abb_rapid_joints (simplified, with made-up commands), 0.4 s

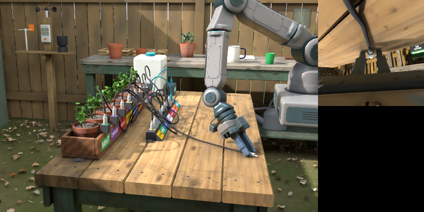R joints -21 57 16 117 47 38 20, 277 326 16, -58 39 -71, -56 -83 0, 23. Torso joints 600. Base. Camera 325 1576 487, 20 -95 -25, -98 -21 1
MoveAbsJ [-20.9,56.7,15.5,116.8,47.5,38.0,20.4], v10, fine, tool0;
g_MoveTo 22.9;
Set_torso [600.3];
Set_base [0.0,0.0,0.0];

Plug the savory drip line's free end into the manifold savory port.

MoveAbsJ [-20.9,56.8,15.6,116.8,47.5,38.0,20.4], v10, fine, tool0;
g_MoveTo 0.0;
Set_base [0.1,0.0,0.0];
